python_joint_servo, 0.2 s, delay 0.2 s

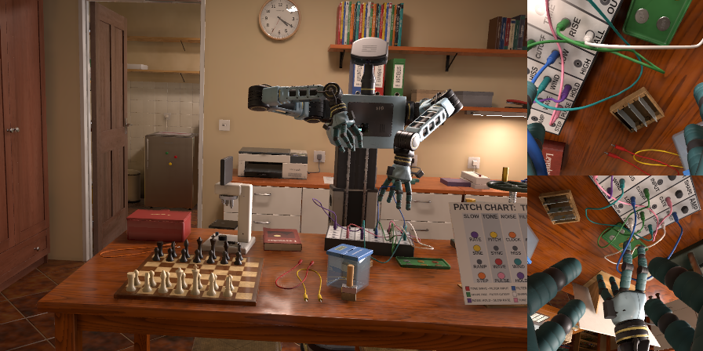R joints 109 66 -93 135 93 -71 -62, 408 -137 1146, 32 30 -90, -68 73 0, 48, tips 19 -32 131, 19 32 131, -19 32 131, -19 -32 131. L joints 103 4 -128 69 -58 54 64, 542 -3 968, 4 -15 -99, 97 23 1, 112, tips 19 66 131, 19 -65 131, -19 -66 132, -19 65 132. Torso joints 781. Base. Camera 2303 -552 1319, -99 5 -15, 4 100 3
right.servo_j([1.898, 1.155, -1.620, 2.357, 1.628, -1.244, -1.084])
right.gripper.move(0.048)
right.move_thumb(0.019, -0.032, 0.131)
right.move_index(0.019, 0.032, 0.131)
right.move_middle(-0.019, 0.032, 0.131)
right.move_ring(-0.019, -0.032, 0.131)
left.servo_j([1.800, 0.078, -2.229, 1.199, -1.008, 0.949, 1.112])
left.gripper.move(0.112)
left.move_thumb(0.019, 0.066, 0.131)
left.move_index(0.019, -0.065, 0.131)
left.move_middle(-0.019, -0.066, 0.132)
left.move_ring(-0.019, 0.065, 0.132)
torso.move(0.781)
base.move(0.000, 0.000, 0.000)

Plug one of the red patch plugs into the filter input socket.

right.servo_j([1.901, 1.176, -1.611, 2.400, 1.632, -1.252, -1.062])
right.move_thumb(0.019, -0.033, 0.131)
left.servo_j([1.826, 0.095, -2.238, 1.270, -1.019, 0.926, 1.152])
left.move_thumb(0.019, 0.065, 0.131)
left.move_index(0.019, -0.066, 0.131)
left.move_middle(-0.019, -0.066, 0.131)
left.move_ring(-0.019, 0.066, 0.131)
base.move(0.009, 0.000, 0.000)
